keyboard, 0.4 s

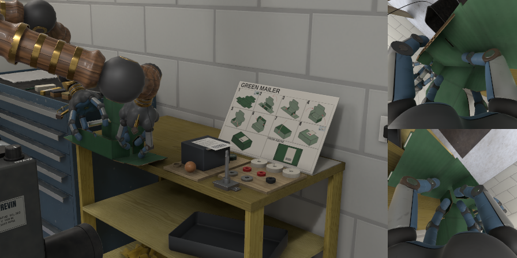R -213 521 1693, -26 89 37, -62 -44 64, 64, tips 0 -55 181, 20 -1 176, 0 29 176, -20 -1 177. L -357 524 1872, 51 68 -52, -48 73 49, 75, tips 0 44 178, 88 6 181, 0 -50 179, -65 7 178. Base. Camera 573, 0 27 96, 100 0 0

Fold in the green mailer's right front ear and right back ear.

R> a19 r4 w21 k3 l3 x11 L> thumb 0 -10 -2 index 9 1 -2 ring -1 -9 3
